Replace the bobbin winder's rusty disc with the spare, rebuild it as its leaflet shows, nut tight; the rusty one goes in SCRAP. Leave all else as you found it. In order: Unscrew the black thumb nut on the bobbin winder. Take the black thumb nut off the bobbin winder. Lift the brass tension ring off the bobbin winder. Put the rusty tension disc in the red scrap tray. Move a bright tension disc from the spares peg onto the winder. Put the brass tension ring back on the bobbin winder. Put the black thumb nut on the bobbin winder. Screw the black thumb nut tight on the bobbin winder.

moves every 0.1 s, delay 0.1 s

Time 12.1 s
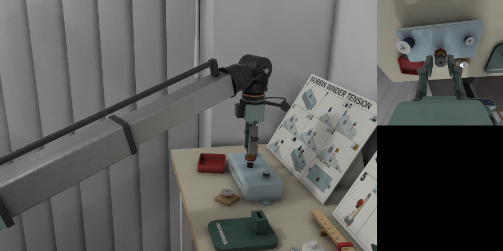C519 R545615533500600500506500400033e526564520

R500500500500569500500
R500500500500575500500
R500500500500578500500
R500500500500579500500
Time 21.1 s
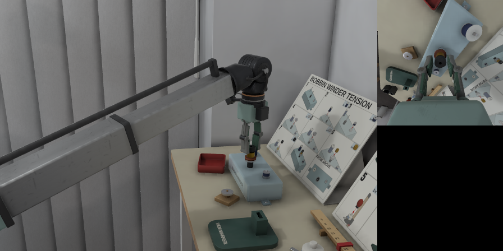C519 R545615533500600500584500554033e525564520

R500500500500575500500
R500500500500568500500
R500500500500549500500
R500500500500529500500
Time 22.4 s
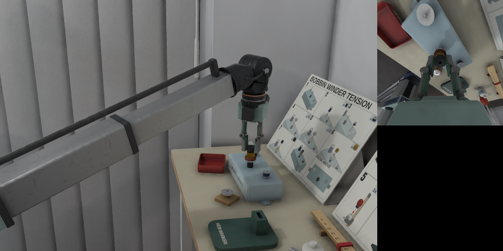C519 R546615533500600500588500453025e525564520

R499500500500435500500
R499500500500426500500
R499500500500422500500
R499500501500421500500
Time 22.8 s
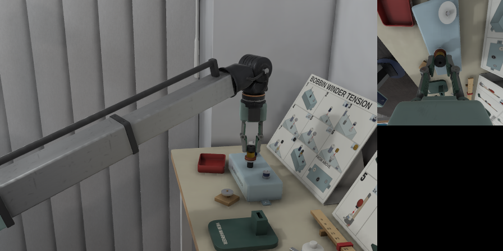C519 R546615533500600500600500504025e525564520

R499500501500420500500
R499500501500420500500
R499500500500419500500
R499500500500419500500
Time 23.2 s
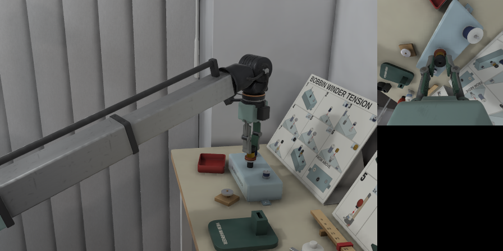C519 R546615533500600500564500577025e525564519

R499500500500419500500
R499500500500420500500
R499500501500420500500
R499500500500420500500
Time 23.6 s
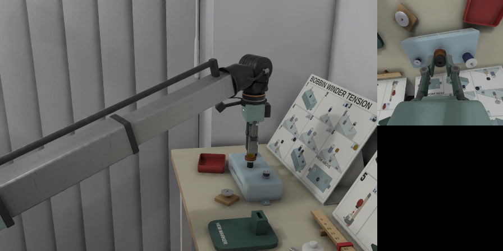C519 R546615533500600500486500599025e526564519

R499500500500420500500
R499500500500420500500
R499500500500419500500
R499500500500419500500
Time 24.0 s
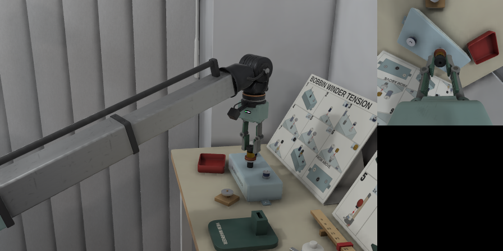C519 R546615533500600500417500556025e526564519

R499500500500419499500
R499500500500420499500
R499500500500420499500
R499500500500420499500
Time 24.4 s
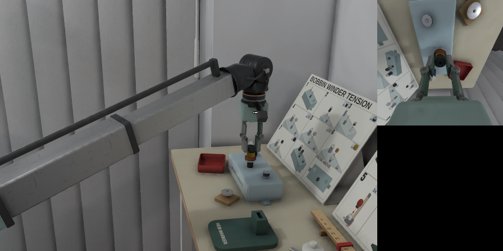C519 R546615533500600500403500475025e526564520

R499500500500420500500
R499500500500421500500
R499500500500429500500
R499500500500441500500
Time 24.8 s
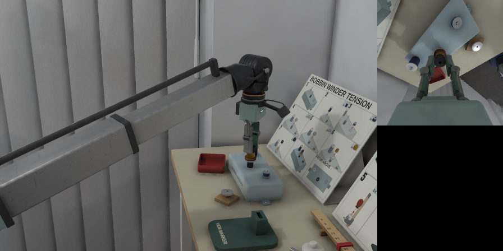C519 R546614533500600500453500412025e526564520

R499500500500458500500
R499500500500473500510
R499500500500485500508
hold
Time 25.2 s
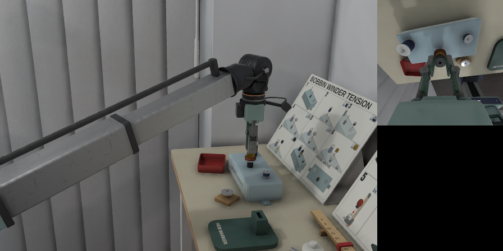C519 R546614533500600500504500400025e525564520

hold
R500500500500502500500
R500500500500519500500
R500500500500539500500
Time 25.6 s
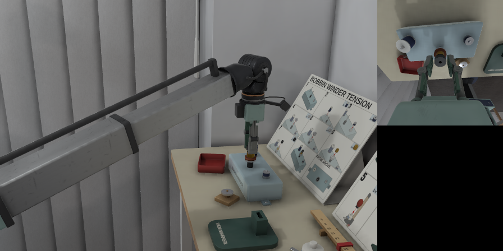C519 R545614533500600500510500401033e525564520

R500500500500558500500
R500500500500570500500
R500500500500576500500
R500500500500578500500
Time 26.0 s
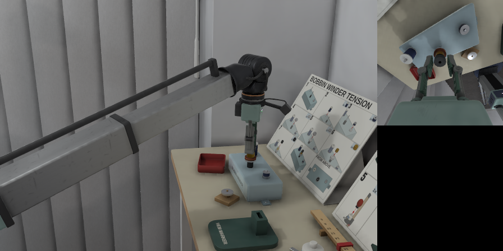C519 R545614533500600500462500407033e525564520

R500500500500579500500
R500500500500579500500
R500500500500579500500
R500500500500579500500
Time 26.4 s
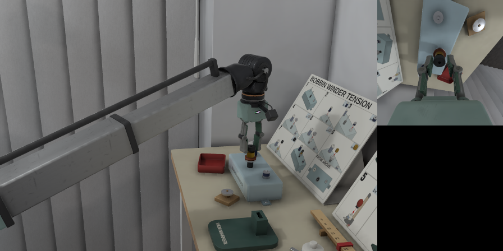C519 R545614533500600500406500465033e525564520

R500500500500580500500
R500500500500580500500
R500500500500580500500
R500500500500579500500
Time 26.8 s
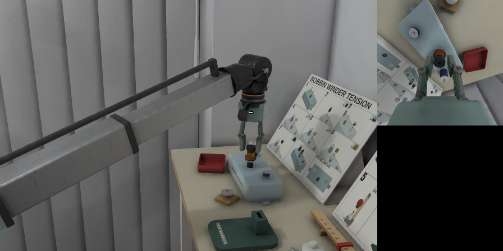C519 R545614533500600500411500546033e525564520

R500500500500579500500
R500500500500579500500
R500500500500580500500
R500500500500580500500
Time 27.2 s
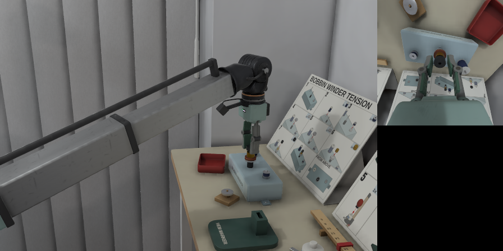C519 R545614533500600500474500597033e525564520

R500500500500580500500
R500500500500580500500
R500500500500579500500
R500500500500579500500
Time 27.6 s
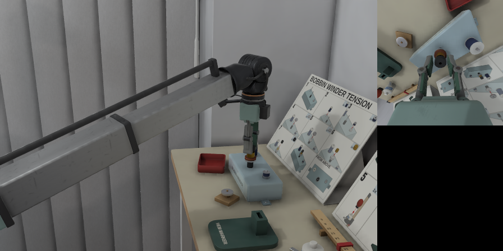C519 R545614533500600500555500583033e525564520

R500500500500579500500
R500500500500579500500
R500500500500576500500
R500500500500569500500
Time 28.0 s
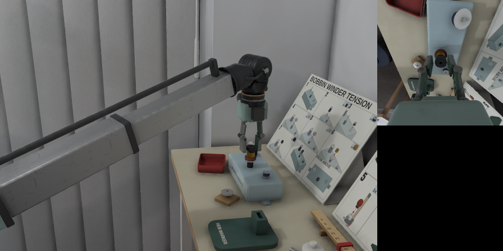C519 R545614533500600500597500526033e525564520

R500500500500550500500
hold
hold
R500500500500504500467
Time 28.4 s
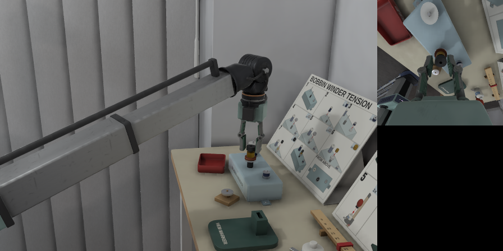C519 R545615533500600500590500456033e525564520

hold
hold
hold
hold
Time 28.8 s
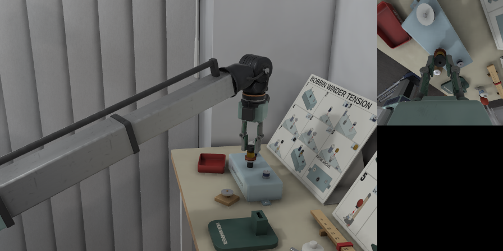C519 R546614533500600500588500453025e526564519

hold
R499500501500477500500
R499500501500455500500
R499500501500435500500
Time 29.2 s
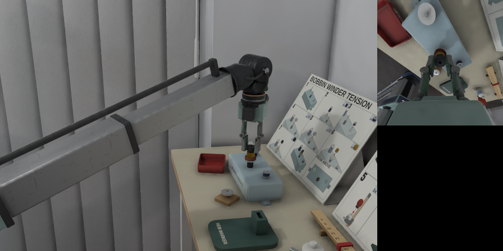C519 R546614533500600500592500461025e526564519

R499500501500426500500
R499500501500422500500
R499500501500420500500
R499500501500419500500
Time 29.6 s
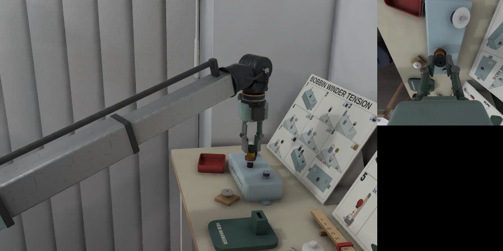C519 R546614533500600500594500534025e526564519

R499500501500419500500
R499500501500419500500
R499500501500419500500
R498500501500419500500
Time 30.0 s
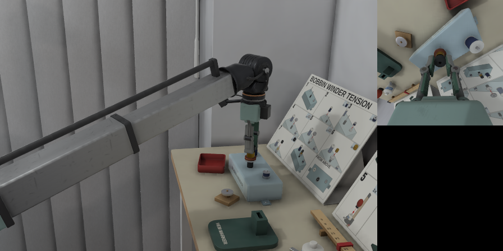C519 R546614533500600500537500593025e526564520

R498500501500420500500
R498500501500420500500
R498500500500420500500
R498500500500419500500
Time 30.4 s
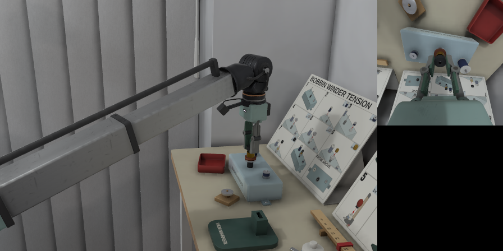C519 R546614533500600500456500590025e526564519

R498500500500419500500
R499500500500419500500
R499500500500419500500
R499500500500419500500
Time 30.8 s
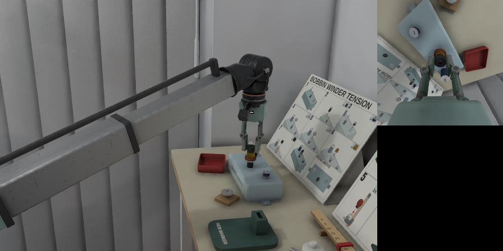C519 R546614533500600500404500527025e526564519

R499500500500420500500
R499500500500420500500
R499500500500420499500
R499500500500420499500
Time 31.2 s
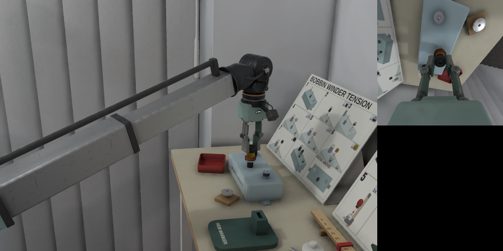C519 R546614533500600500416500446025e526564520

R499500500500422500500
R499500500500430500500
R499500500500441500500
R499500500500458500500
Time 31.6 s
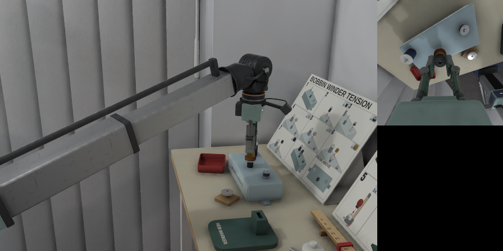C519 R546614533500600500479500402025e526564520

R500500500500473500510
R500500500500486500508
hold
hold
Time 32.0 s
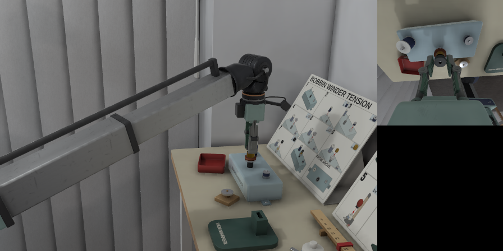C519 R545614533500600500510500400035e525564520

R500500500500503500500
R500500500500519500500
R500500500500539500500
R500500500500558500500
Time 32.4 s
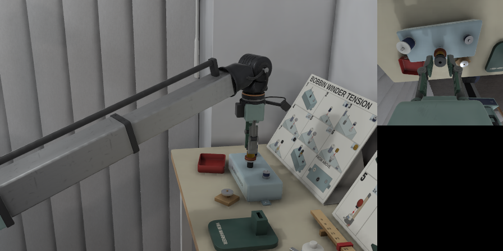C519 R545614533500600500502500400033e525564520

R500500500500570500500
R500500500500575500500
R500500500500578500500
R500500500500579500500
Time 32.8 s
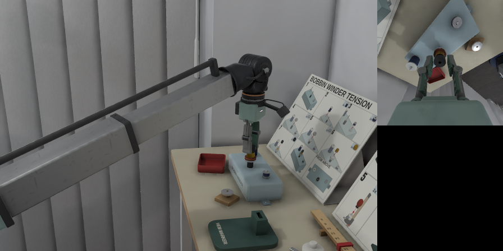C519 R545614533500600500436500423033e525564520

R500500500500580500500
R500500500500580500500
R500500500500579500500
R500500500500579500500
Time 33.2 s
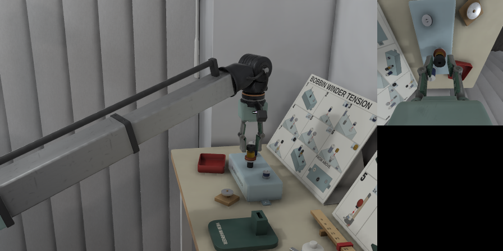C519 R545614533500600500400500496033e525564520

R500500500500579500500
R500500500500580500500
R500500500500580500500
R500500500500580500500
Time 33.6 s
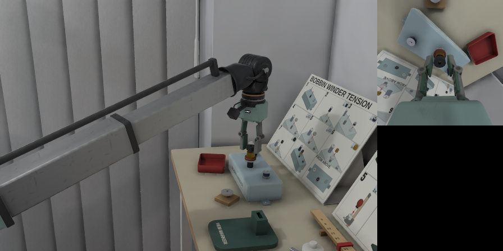C519 R545614533500600500430500571033e525564520

R500500500500579500500
R500500500500579500500
R500500500500579500500
R500500500500580500500
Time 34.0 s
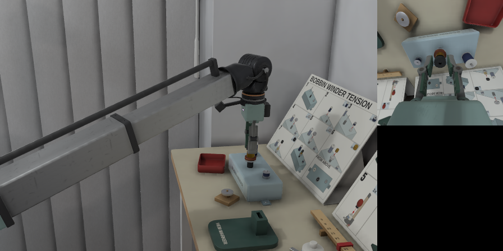C519 R545614533500600500506500600033e525564520

R500500500500580500500
R500500500500580500500
R500500500500579500500
R500500500500579500500
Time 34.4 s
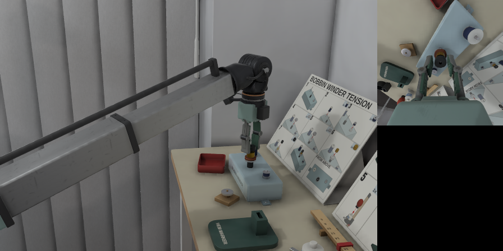C519 R545614533500600500578500562033e525564520

R500500500500579500500
R500500500500576500500
R500500500500569500500
R500500500500549500500
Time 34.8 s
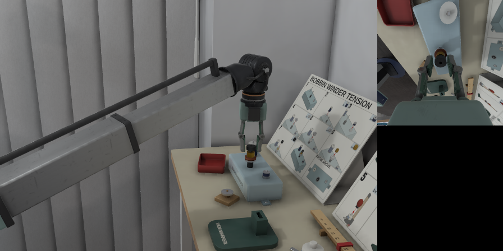C519 R545614533500600500599500485033e526564520

R500500500500529500500
hold
R500500500500504500467
hold
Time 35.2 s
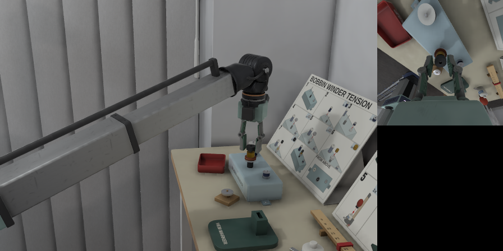C519 R545614533500600500588500453033e526564520

hold
hold
hold
hold
R499500501500481500500
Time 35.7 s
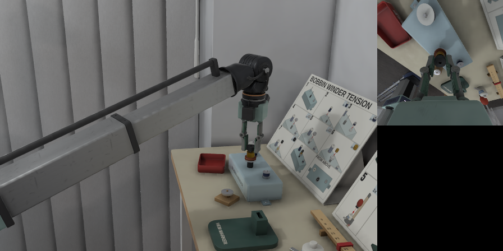C519 R546614533500600500588500453025e526564520

R499500501500461500500
R499499501500440500500
R499499501500429500500
R499499501500423500500
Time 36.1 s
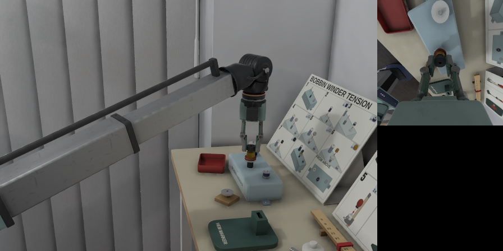C519 R546614533500600500599500490025e526564520

R499499501500421500500
R499499501500420500500
R499499501500420500500
R499499501500420500500
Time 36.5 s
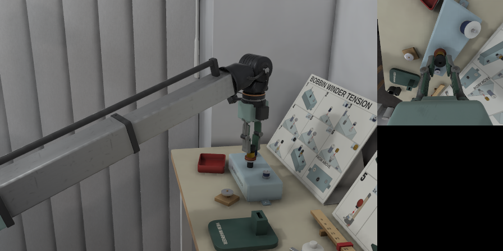C519 R546614533500600500575500566025e526564520

R499499501500420500500
R499499501500420500500
R499499501500419500500
R499499501500419500500
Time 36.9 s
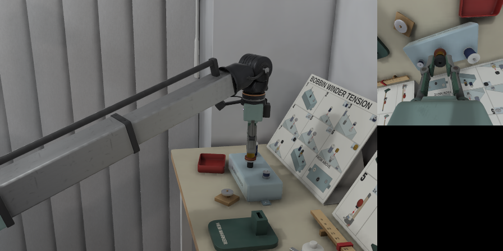C519 R546614533500600500502500600025e526564520

R499498500500419500500
R499498500500420500500
R499498500500420500500
R499498500500420500500
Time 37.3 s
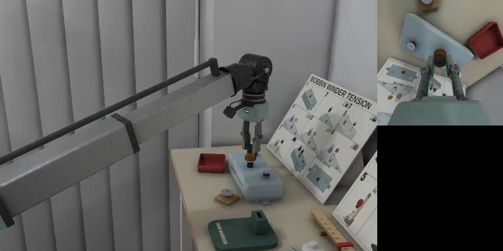C519 R546614533500600500427500568025e526564520

R499498500500419500500
R499498500500419500500
R499498500500420500500
R499498500500420500500
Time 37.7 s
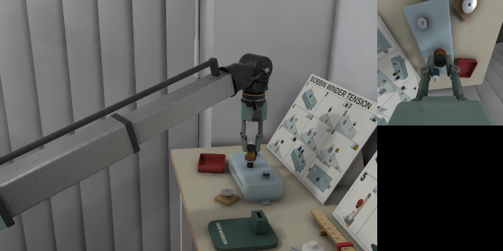C519 R546614533500600500400500490025e526564520

R499498500500421500500
R499498500500420500500
R499498500500421500500
R500500500500424500500
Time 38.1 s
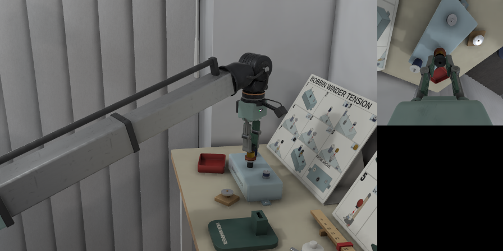C519 R545614533500600500441500420025e526563520

R500500500500431500500
R500500500500451500500
R500500500500471500500
hold
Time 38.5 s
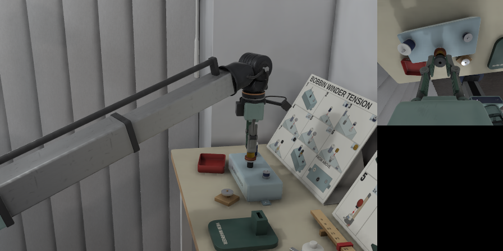C519 R545614533500600500504500400025e526563520

hold
hold
hold
R500494500
R501488500
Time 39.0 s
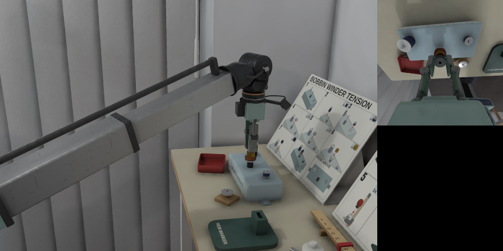C519 R545614533500600500511500401025e526563520

R508486497500501500500
R517490493
R526509490500502500500
R529528489500503500500
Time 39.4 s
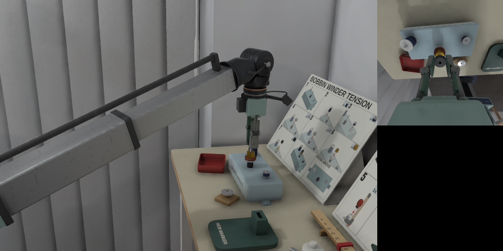C519 R547610533500600500510500401025e527560519

R524541491
R516543494
R508536497500501499500
R503527499
